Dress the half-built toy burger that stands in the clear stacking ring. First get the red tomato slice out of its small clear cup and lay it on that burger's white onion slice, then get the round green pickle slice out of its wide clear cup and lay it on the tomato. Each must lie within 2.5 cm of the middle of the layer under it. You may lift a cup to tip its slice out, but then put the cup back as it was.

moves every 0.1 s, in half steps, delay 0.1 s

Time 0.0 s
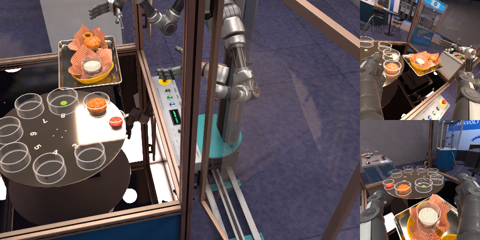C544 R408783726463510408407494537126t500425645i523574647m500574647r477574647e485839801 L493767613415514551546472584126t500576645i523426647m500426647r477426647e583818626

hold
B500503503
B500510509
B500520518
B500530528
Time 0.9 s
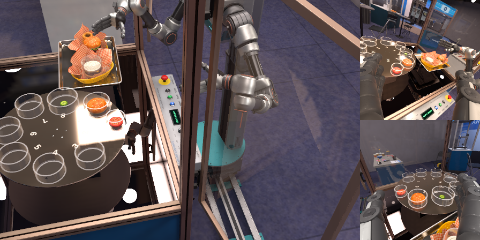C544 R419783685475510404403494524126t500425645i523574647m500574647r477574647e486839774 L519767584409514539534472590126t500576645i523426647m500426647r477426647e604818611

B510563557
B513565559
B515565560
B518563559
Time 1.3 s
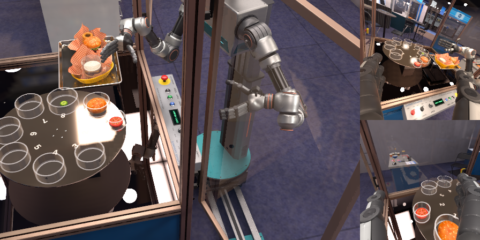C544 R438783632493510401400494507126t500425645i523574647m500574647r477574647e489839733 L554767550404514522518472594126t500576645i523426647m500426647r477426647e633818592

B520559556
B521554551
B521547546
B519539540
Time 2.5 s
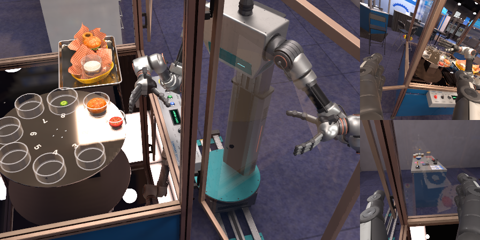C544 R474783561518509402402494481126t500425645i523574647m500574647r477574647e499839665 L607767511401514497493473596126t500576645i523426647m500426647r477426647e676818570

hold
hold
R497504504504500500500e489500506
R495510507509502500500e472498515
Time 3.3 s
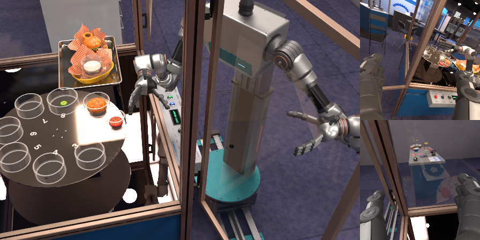C544 R473788562514522403401497485126t500425645i523574647m500574647r477574647e490838670 L608767510401514497493472596126t500576645i523426647m500426647r477426647e676818570

R470554532530518497500e409472567
R461560542531524494500e407464576
R451566552531530494500e407454585
R442572561529532495500e412446589
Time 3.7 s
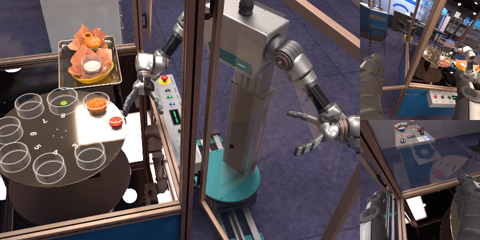C544 R465801570499543410400501501126t500425645i523574647m500574647r477574647e471833685 L607767510401514497493472596126t500576645i523426647m500426647r477426647e676818570

R433570570528536496500e420440591
R428568578525538496500e431436590
R428560580520538496500e441438589
R430554581516536496500e454440582
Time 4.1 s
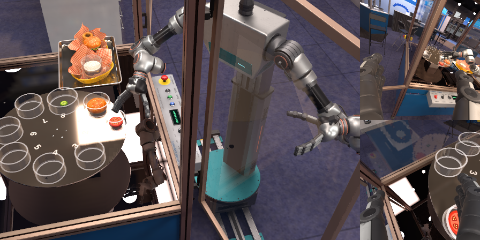C544 R450816586477559423404502529126t500425645i523574647m500574647r477574647e454821704 L607767510401514497493472596126t500576645i523426647m500426647r477426647e676818570

R437544577512532496500e466444571
R449532569510528497500e475452559
R462526555508522498500e484462543
R473516538504516500500e490474528
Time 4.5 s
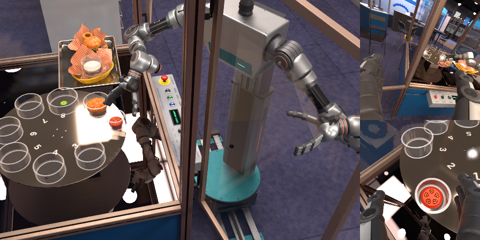C544 R437825603462566435414501551126t500425645i523574647m500574647r477574647e446809720 L607767511401514497493472596126t500576645i523426647m500426647r477426647e676818570

R487508518
R496502505
hold
hold
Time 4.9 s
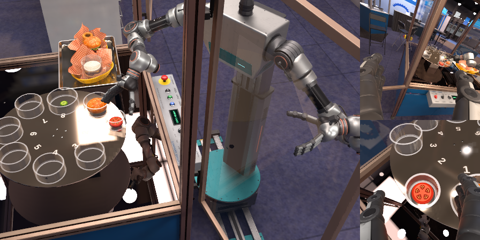C544 R434827606459567438417500555126t500425645i523574647m500574647r477574647e445805725 L607767510401514497493472596126t500576645i523426647m500426647r477426647e677818570

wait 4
R501502502
hold
hold
hold
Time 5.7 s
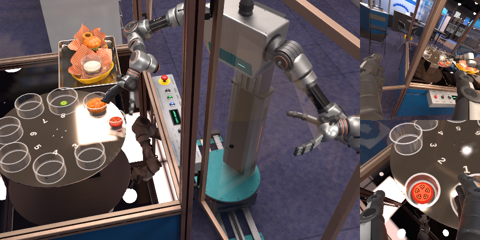C544 R434827606459567438416500555126t500425645i523574647m500574647r477574647e445805725 L607767510401514497493472596126t500576645i523426647m500426647r477426647e676818570

R499504498t500505500i500495500m500495500r500495500
R496512497t500510500i500490500m500490500r500490500
R494522497t500505501i500499500m500499500r500499500
R493528495t500511503i500495502m500495502r500495502
R493536495500502500500t500501499i500498499m500498499r500498499
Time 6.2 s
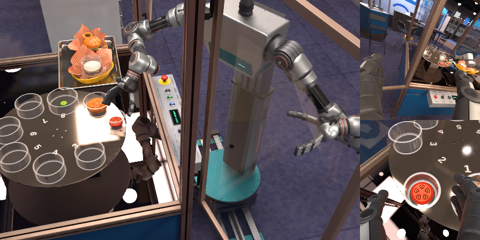C544 R434829606459567438416500555117t500432646i523566647m500566647r477566647e446807725 L607767510401514497493472596126t500576645i523426647m500426647r477426647e677818570

R492542493i500497499m500497499r500497499
R492540493t500499498i500499499m500499499r500499499
R493536492t500501500i500499500m500499500r500499500e505508497
R494528494t500513503i500493502m500493502r500493502
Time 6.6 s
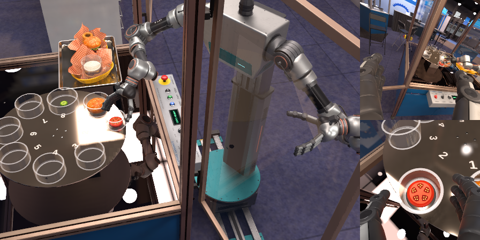C544 R432838604459567438417500556113t500434645i523565647m500565647r477565647e448810724 L607767510401514497493472596126t500576645i523426647m500426647r477426647e677818570

R495520496t500501500i500499500m500499500r500499500
R496514497t500509501i500495501m500495501r500495501
R498508496t500495498i500502499m500502499r500502499
Rt500502500i500499500m500499500r500499500
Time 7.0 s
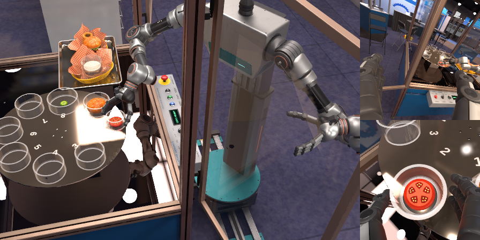C544 R431842604459567438417500556105t500439647i523562648m500562648r477562648e449811724 L607767510401514497493472596126t500576645i523426647m500426647r477426647e676818570

Rt500495498i500502499m500502499r500502499
hold
hold
Rt500503500i500499500m500499500r500499500
Rt500509500i500493500m500493500r500493500
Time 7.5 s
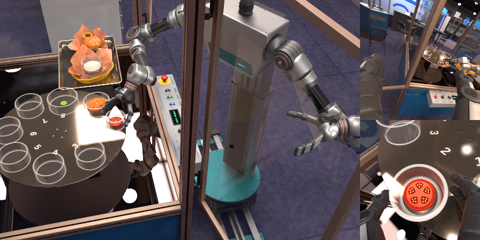C544 R431843603459567438417500556109t500436645i523562647m500562647r477562647e449812723 L607767510401514497493472596126t500576645i523426647m500426647r477426647e676818570

Rt500513500i500489500m500489500r500489500
Ri500489500m500489500r500489500
Ri500490500m500490500r500490500
Rt500492500i500496500m500496500r500496500
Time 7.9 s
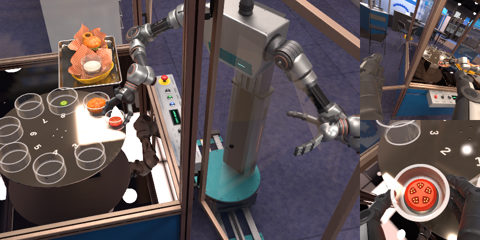C544 R431843603459567438417500556089t500446645i523553647m500553647r477553647e449812723 L607767510401514497493472596126t500576645i523426647m500426647r477426647e676818570

Rt500494500i500501500m500499500r500501500
Rt500506501i500497500m500497500r500498500
Rt500520500i500491500m500491500r500491500
Rt500531498i500483499m500483499r500483499
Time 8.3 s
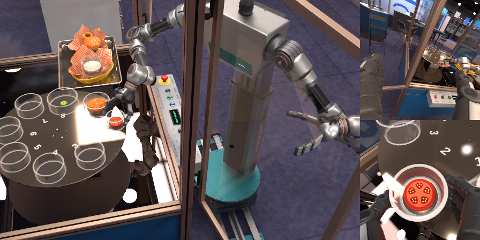C544 R431843603459567438417500556088t500444646i523549647m500550647r477549647e449812723 L607767510401514497493472596126t500576645i523426647m500426647r477426647e676818570

Rm500483499
Rt500527497i500483499m500481499r500483499
Rt500525498i500485499m500483499r500485499
R500494500t500522498i500487499m500484499r500486499
R500486500t500519500i500489500m500486500r500488500
R500468500t500516500i500491500m500489500r500490500
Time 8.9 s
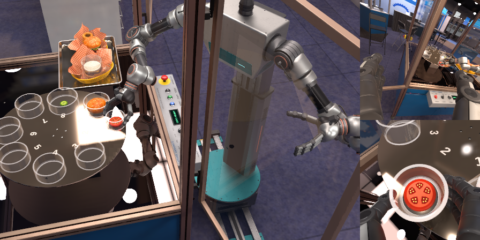C544 R431843603459567438417500556085t500447645i523547647m500549646r477547647e449812723 L607767510401514497493472596126t500576645i523426647m500426647r477426647e676818570

R500450500t500513500i500492500m500491500r500492500
R498436505502498499500t500511500i500494500m500492500r500494500
R493428513503496501500t500510500e476458506
R483434532505494502500t500509500i500495500m500493500r500495500e476446527
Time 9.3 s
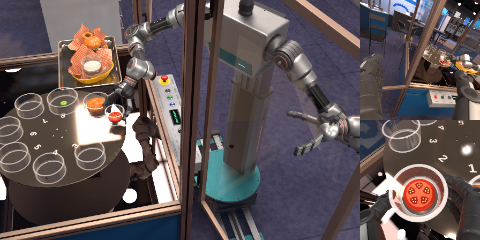C544 R431833604459567438417500555086t500446645i523546647m500549646r477547647e446808723 L607767510401514497493472596126t500576645i523426647m500426647r477426647e676818570

R474448553508490502500
R462460573514484504500i500496500m500494500r500496500
R455470588516480505500t500509501
R451478595516478505500
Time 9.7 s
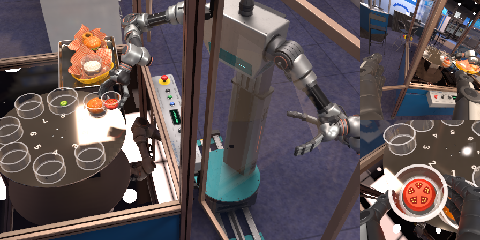C544 R425822614462570440413494548086t500445645i523546647m500549646r477547647e443796733 L607767510401514497493472596126t500576645i523426647m500426647r477426647e676818570

R450482596516478505500
R450484596516480505500
R450486596517480507500t500510501r500495500
R450488596517478507500
